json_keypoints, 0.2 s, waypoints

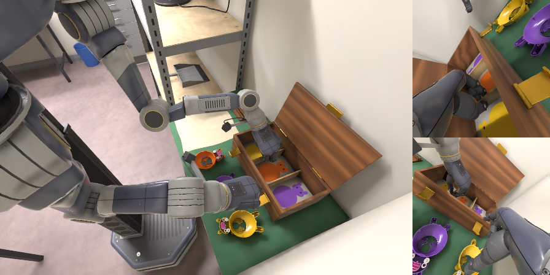R 420 -192 131, 17 4 -99, 96 21 17, 72, tips 15 -12 123, 16 105 124, 6 44 74, -10 40 66, -21 39 60. L 570 -28 45, 28 4 -96, -24 97 -3, 0, tips 15 -39 124, 24 -53 125, 5 -54 125, -10 -43 56, -22 -42 51. Base. Camera 305 -369 656, 7 61 -79, 99 -15 -3
{"right": {"points": [399.8, -196.5, 249.2, 375.4, -201.5, 123.1, 464.0, -182.6, 138.8], "thumb": [15.1, -12.3, 123.0], "index": [15.5, 105.5, 123.8], "middle": [5.9, 43.8, 74.4], "ring": [-9.9, 40.1, 66.4], "little": [-21.1, 39.1, 60.0]}, "left": {"points": [536.7, -32.1, 159.9, 567.3, -18.1, 44.3, 572.1, -37.5, 45.0], "thumb": [14.6, -38.6, 123.6], "index": [24.2, -53.0, 125.3], "middle": [5.4, -53.8, 125.1], "ring": [-9.9, -43.1, 55.7], "little": [-21.8, -41.5, 51.0]}, "base": [0.0, 0.0, 0.000]}

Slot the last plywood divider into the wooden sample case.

{"right": {"points": [400.2, -196.5, 249.0, 375.8, -201.6, 123.0, 464.3, -182.6, 138.6], "thumb": [14.9, -12.0, 123.1], "index": [15.7, 105.6, 124.2], "middle": [5.9, 43.8, 74.3], "ring": [-10.0, 40.4, 66.3], "little": [-21.4, 39.3, 60.2]}, "left": {"points": [536.3, -32.3, 159.8, 566.8, -18.0, 44.2, 571.8, -38.0, 44.9], "thumb": [17.7, -52.6, 118.6], "index": [22.0, -45.0, 121.8], "middle": [5.2, -45.8, 121.2], "ring": [-10.0, -43.4, 55.5], "little": [-21.4, -41.5, 51.1]}, "base": [-0.3, 0.0, 0.000]}
